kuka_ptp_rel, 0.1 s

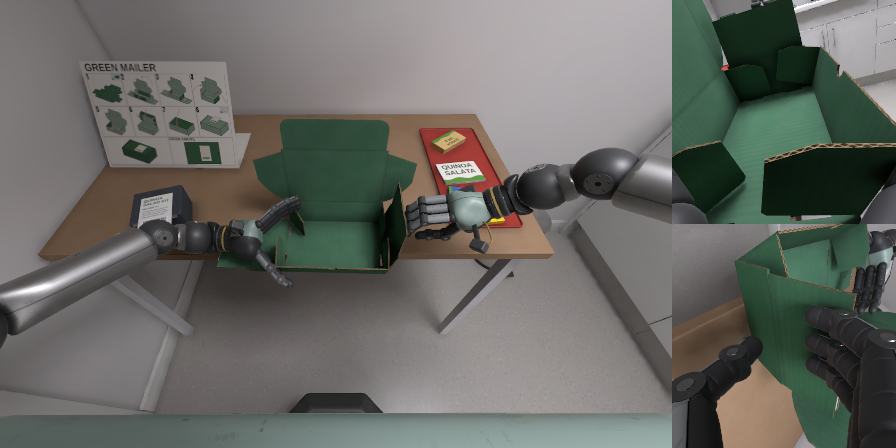R joints 94 71 -108 114 -35 26 54, 490 -176 922, 10 76 -64, 2 65 76, 34, tips 0 -27 145, 23 25 146, 0 25 147, -23 25 146. L joints 40 53 -67 90 -27 52 108, 492 89 871, -2 -100 -4, -94 3 -33, 126, tips 0 98 130, 23 -97 132, 0 -95 133, -23 -97 132. Torso joints 687. Base. Head 0 52. Camera 128 -1 1406, 61 0 -79, 0 -100 0

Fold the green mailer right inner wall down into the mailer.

R: GRIP(34.1)
L: PTP_REL {A1 0.02, A2 -0.05, A3 -0.03, A4 -0.07, A5 -0.01, A6 0.02, A7 -0.03}
L: SET_index({index_x 0.0, index_y 1.5, index_z 0.5})
L: SET_middle({middle_x 0.0, middle_y 2.6, middle_z 1.5})
L: SET_ring({ring_x 0.0, ring_y 2.1, ring_z 1.0})
